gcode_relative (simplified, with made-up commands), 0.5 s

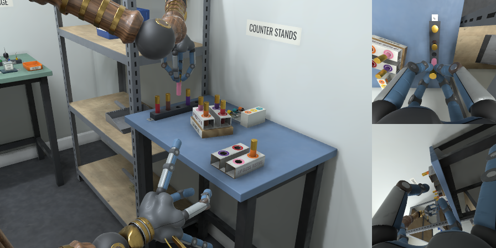R 602 60 818, 65 76 1, -70 60 -37, 40, tips 0 -30 179, 146 0 158, 0 30 179, -146 0 157. L 525 667 954, 2 2 -100, -99 11 -1, 13, tips 0 13 178, 16 0 179, 0 -19 178, -16 0 179. Base. Camera 591 -729 1366, -2 91 -40, 100 3 0

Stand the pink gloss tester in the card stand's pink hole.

T1 G91 G1 X0.1 Y-0.1 Z-0.1 A0.0 B0.0 C0.0 S40.1
T2 G91 G1 X28.1 Y-68.3 Z69.6 A1.7 B-3.1 C-0.2 S0.4
